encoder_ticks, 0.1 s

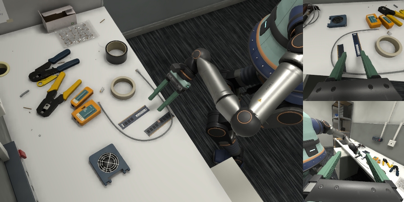R joints 46 32 -18 86 -52 90 -60, 438 -106 315, -22 97 -7, 97 23 5, 80. L joints 45 59 -67 118 -163 100 105, 456 385 59, 46 59 -66, 79 -61 1, 45. Torso joints 277. Camera 403 996 1016, 6 -54 -84, -96 -28 11
2573,2412,1842,3032,1453,3068,1363,80,2562,2718,1288,3392,189,3184,3247,45,277

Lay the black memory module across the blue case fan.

2574,2412,1842,3032,1454,3068,1364,80,2565,2759,1252,3423,203,3219,3324,45,276
